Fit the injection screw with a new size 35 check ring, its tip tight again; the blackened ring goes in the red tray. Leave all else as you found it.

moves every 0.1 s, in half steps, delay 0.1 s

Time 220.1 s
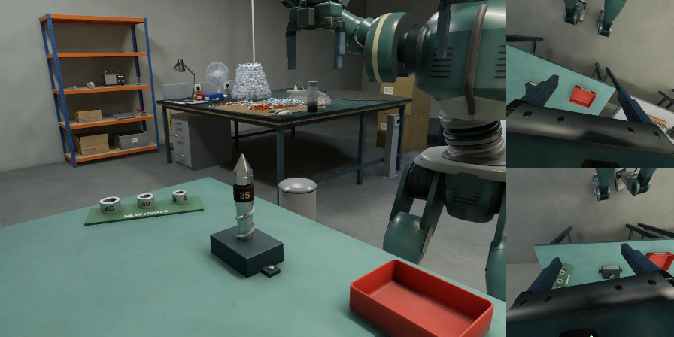C516 R533503464500600499575500433110e532452539 L589500400500600501575501434110e653455361

hold
B504500497
B515501488
B529501476
B543501465
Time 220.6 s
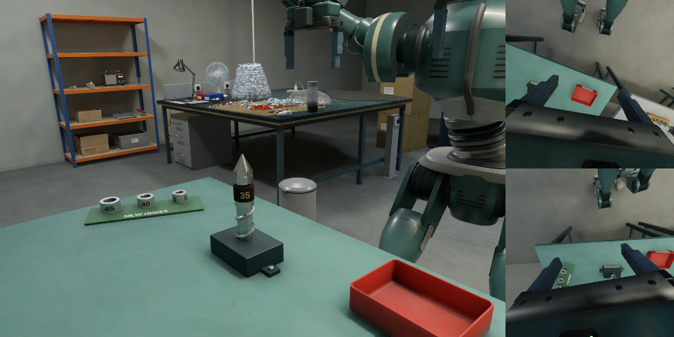C516 R531502464499600499573500432110e532452538 L585499398500600501573501432110e650455359

B553501457
B559501451
B561500449
B559500451
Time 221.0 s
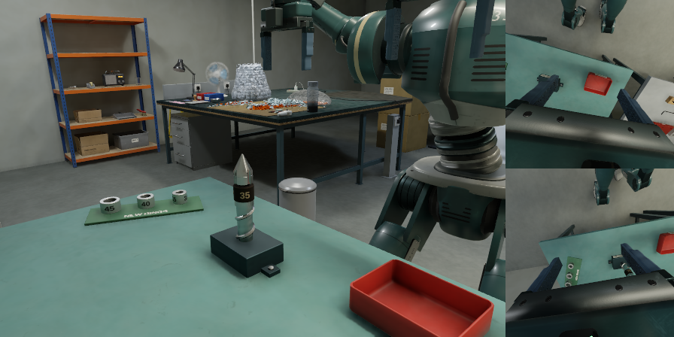C516 R515503460499600499563500423110e526452535 L560500388500600501564501423110e622455342

B553500456
B544501463
B532501473
B518501485
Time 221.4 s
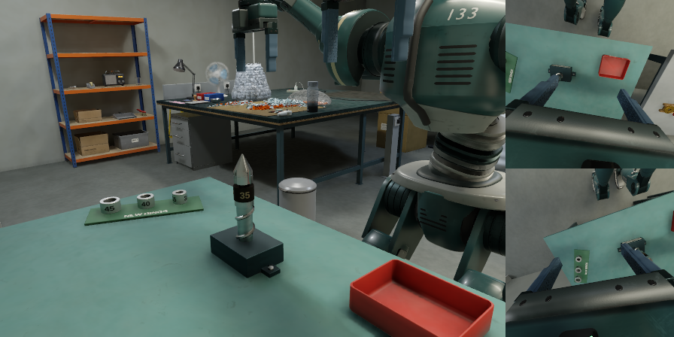C516 R499503459500600499553500415110e520452532 L534500382501600501554500416110e588455329

hold
hold
hold
hold
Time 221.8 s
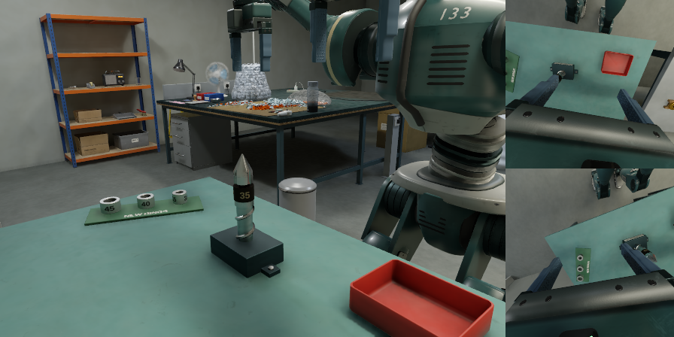C516 R498503460499600499552500415110e519452532 L532500382500600501552500415110e582455326

hold
hold
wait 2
R498500502500502500500
R495500505498506502500
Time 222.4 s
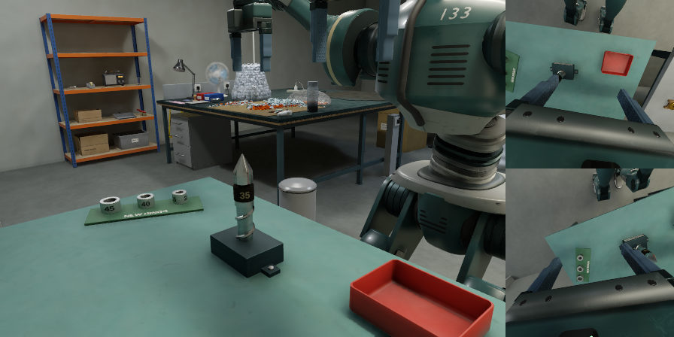C516 R498503459499600499552500415110e519452532 L532500382500600501552501415110e582455326

R492500507498510502500
R490500510496514501500e510506512
R485498513493520503500e515508516
R482498517493524503500e514514520
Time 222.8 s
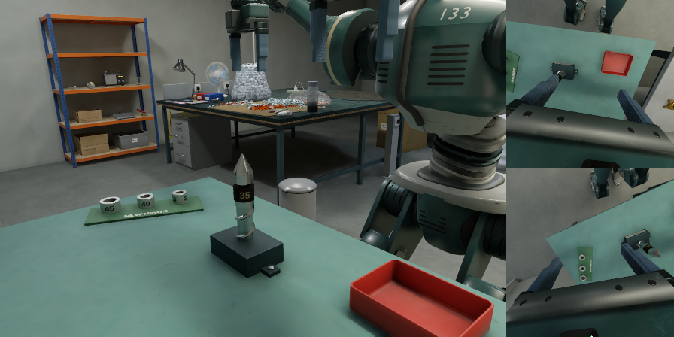C516 R496503461499600498546498411110e520453533 L532500382500600501552501415110e582455326

R480500518491526502500e514518521
R477502520489530502500e515520524
R477504522489532504500e515524526
R474504523487536503500e515528526
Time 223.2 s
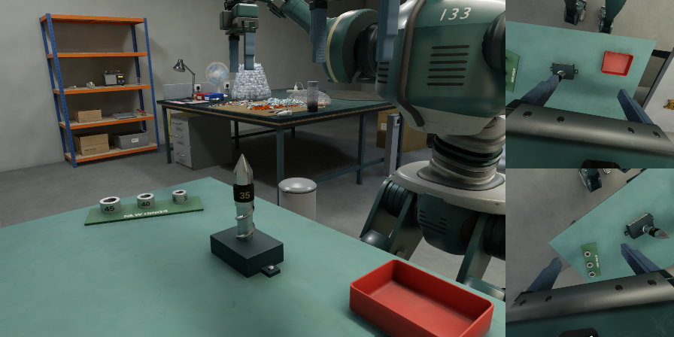C516 R492503465496600491527492404110e523457538 L532500382500600501552501415110e582456326

R474508523485538501500e515534526
R472510523486538499500e513538525
R473512519484540498500e509540523
R474514515482540496500e507542522
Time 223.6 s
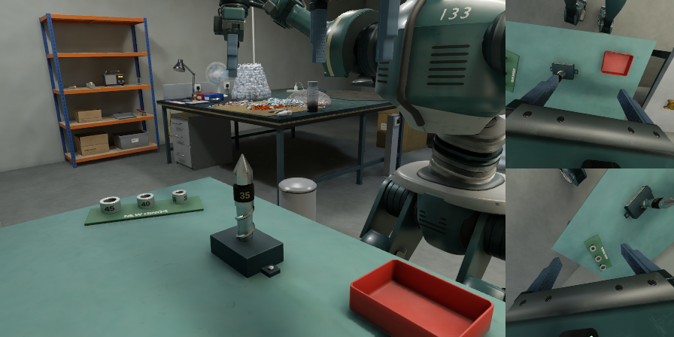C516 R486504470492598482500482402110e526464544 L532500382500600501552501415110e582456326

R473518512483540494500e500548518
R472520508481540494500e498552516
R473522500481538492500e494550511
R475524492481536492500e489548506
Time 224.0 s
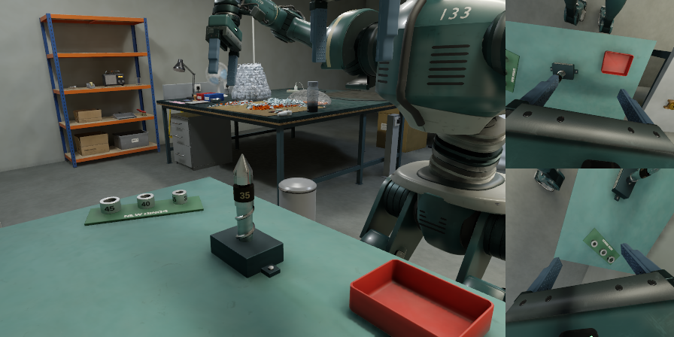C516 R480508472489595471470469410110e526474548 L532500382500600501552501415110e582455326

R474526486484536490500e483550502
R476524480484534490500e480546498
R477522472486530491500e473542492
R477520466486528491500e468534487
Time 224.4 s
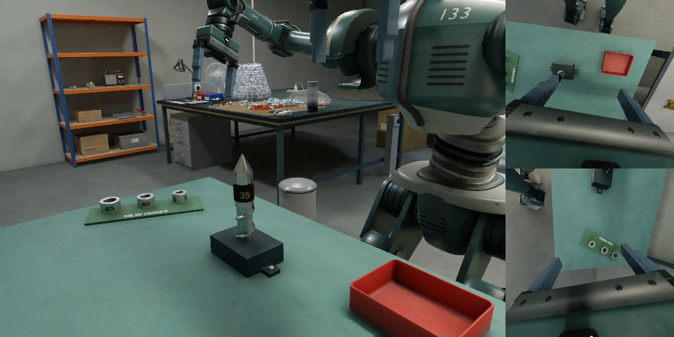C516 R475513470487592463448462423110e523485549 L532500382500600501552501415110e582456326

R478520462488528489500e467530484
R478516458490526490500
R481514455492524492500
R484510453493522494500e462516475
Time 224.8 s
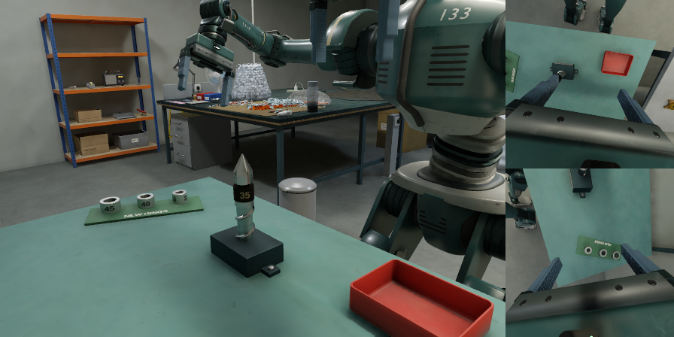C516 R470517461486589457428461442110e516492545 L532500382500600501552500415110e582456326

R483506455497522495500e465498474 Le500496498
R483504455499520496500e467488472 Le502498500
R482500453498522498500e468486468
R479498454500524500500e467480466
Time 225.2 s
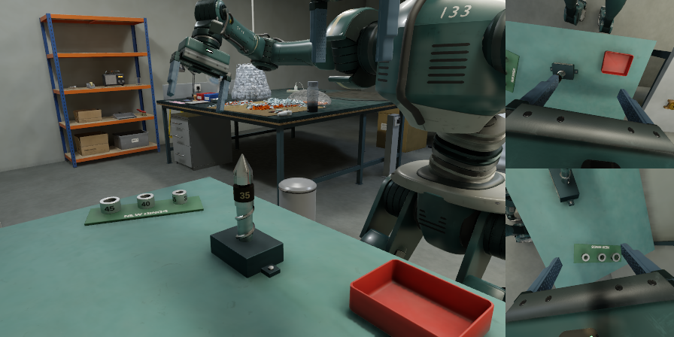C516 R466519452483588456419462455110e509493540 L532500382501600501552500415110e582455326

R482496463502520500500e472480471
R486496470502518502500e478480477
R485494476501518504500e482476478
R484492480501516504500e486468479
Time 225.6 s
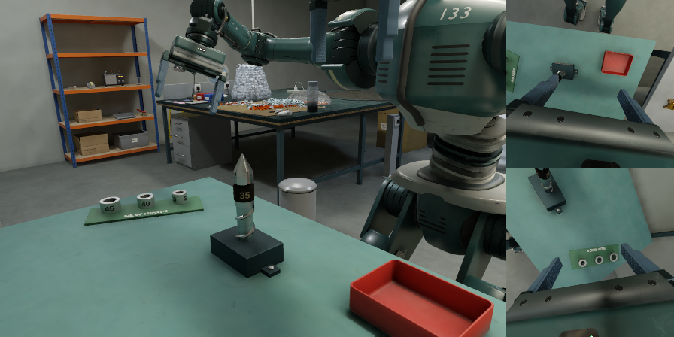C516 R463518445477589459414463466110e502489533 L532500382500600501552500415110e582455326

R483490482503516505500e487472483
R485488486503516507500e489474483
R486490491503514507500e493476486
R487492495501512504500e496476489
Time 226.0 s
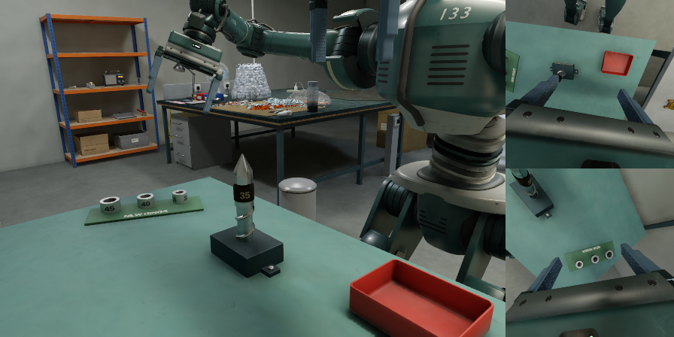C516 R459516440468588465411459478110e499483529 L532500382500600501552501415110e582455326

R489492495501510504500e498478491
R490492498501510504500e499482494
R492494498501508504500e499486494
R494494499502506502500e499490496
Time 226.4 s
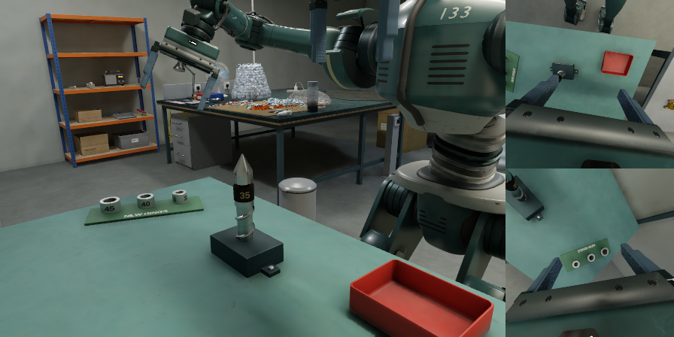C516 R457514439462587469411456485110e499478527 L532500382500600501552500415110e582455326

R496496499e500494500
hold
R500500500500500502500
R500500500
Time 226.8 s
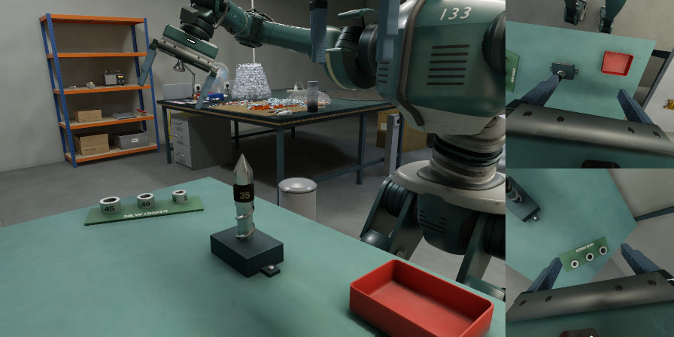C516 R456514439461587470411455488110e499477526 L532500382500600501552501415110e582455326

hold
R500500500500500500460 L500500500500500500460
R500508500495512495460 L495504503500514500460
R500520500484532488460 L487508505500538500460
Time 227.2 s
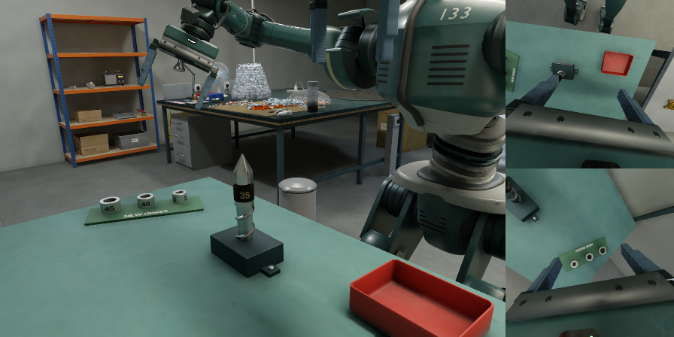C516 R456514439460586470412455488108e499477527 L532500382500600501552501415106e582455326

R500534500474556480461 L476514507500566500460
R500544502465576474500 L467520509500588500467
R500548500461586471500 L464522513500600500500
R502550500461586471500e500510502 L462524514500604500500e460532514
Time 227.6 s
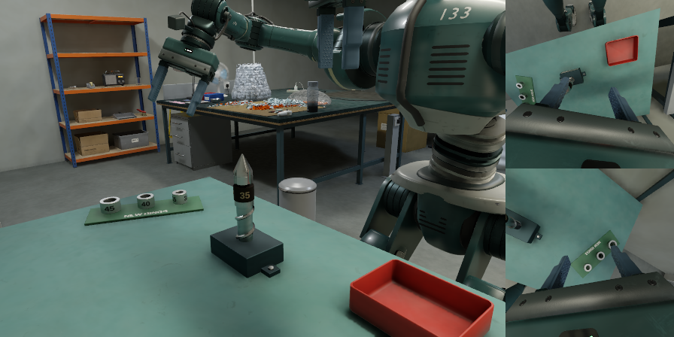C516 R456520439460587470410469530072e499480527 L527503383501600501510501401070e576460327

R502542500467572474500 L462524514500606502500e464528517
R500530500476554480500 L462522512500606502500e466530517
R500518500486532489500 L462522512500606500500e465532519
R500506500495514497500 L462524512500606500500e467530519
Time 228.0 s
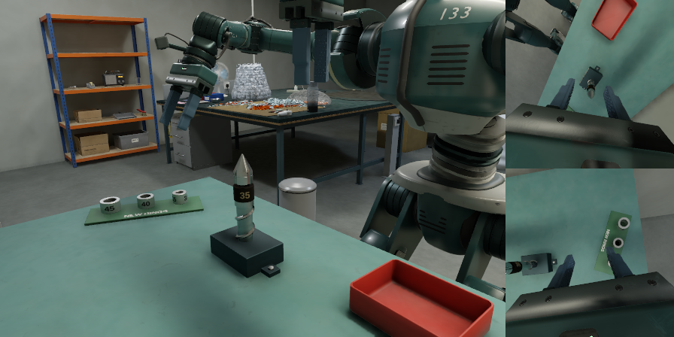C516 R456529439461587470435497576060e498482527 L519508386500600501437501422055e568467330

L464524515500606502500e469528522
L464524513500608502500e471528522
L462524512498608500500e472526523
L462522512498606500500e474522525
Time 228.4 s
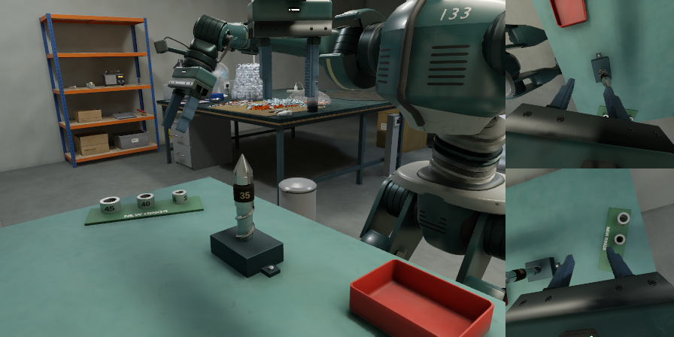C516 R456530439460587470440500580060e498482527 L511513389500600501400501490055e561474335

L462522514500606502500e476522523
L462524514500606500500e478522524
L462522512500606500500e480518524
L462524512500608500500e480518526
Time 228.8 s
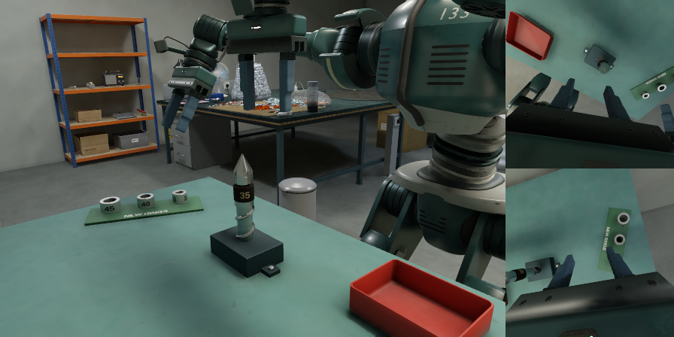C516 R456530439460587470440500580060e498482527 L503518392501600500423500564055e555479340

L464528513500604500500e482520525
L466540513500598500500e482522525
L474546508500574502500
L487546503500540502500
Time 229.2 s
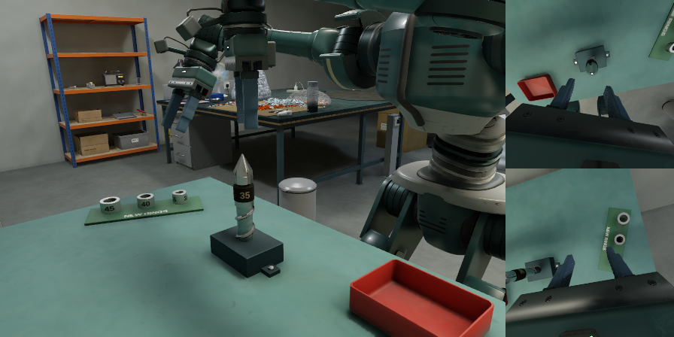C516 R456530439460587470440500580060e498482527 L495524395501600500489500599055e551483346

L496532501500514500500
hold
L500502500
hold
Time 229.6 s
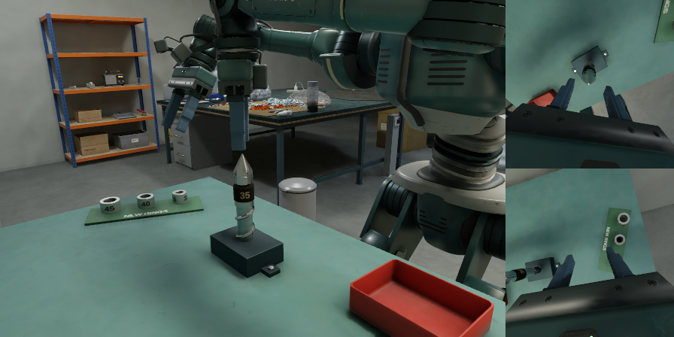C516 R456530439460587470440500580060e498482527 L493531395500600500507500600055e550487347

hold
hold
L500518500
L502540498
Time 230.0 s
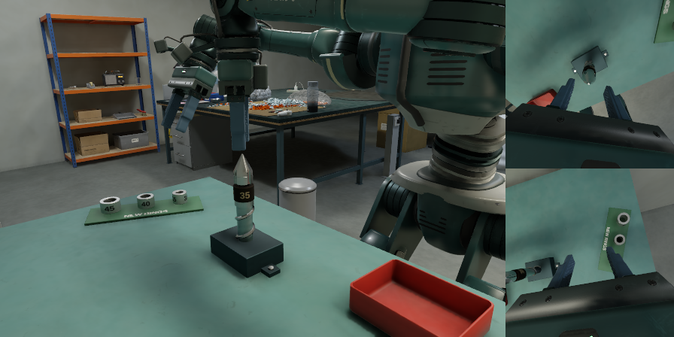C516 R456530439460587470440500580060e498482527 L493531395500600500507500600055e550487347

L505558497
L502564498
L500554500
L500538500
